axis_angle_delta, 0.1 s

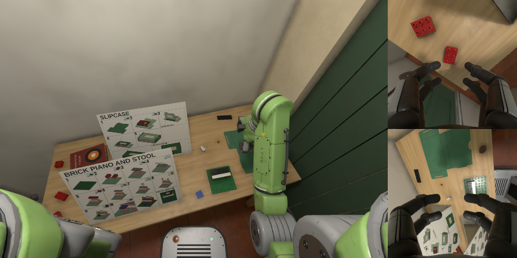R 451 -196 305, 26 0 -97, -97 -1 -26, 40, tips 18 -28 131, 18 28 130, -18 28 130, -18 -28 131. L 187 640 84, 0 0 -100, -60 -80 0, 45, tips 18 31 146, 18 -30 147, -18 -30 147, -18 30 147. Base. Head 0 55. Camera 103 1 867, 57 0 -82, 0 -100 0

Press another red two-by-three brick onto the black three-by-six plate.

right gripper: 4.0; thumb: 0.0 0.0 0.0; index: 0.0 0.0 0.0; middle: 0.0 0.0 0.0; ring: 0.0 0.0 0.0
left position: 0.1 -0.1 -0.2; rotation: -0.14 0.05 -0.99 0.3; gripper: 4.6; thumb: 0.0 0.0 0.0; index: 0.0 0.0 0.0; middle: 0.0 0.0 0.0; ring: 0.0 0.0 0.0
base: 0.0 0.0 0.0
head: 0.1 0.0
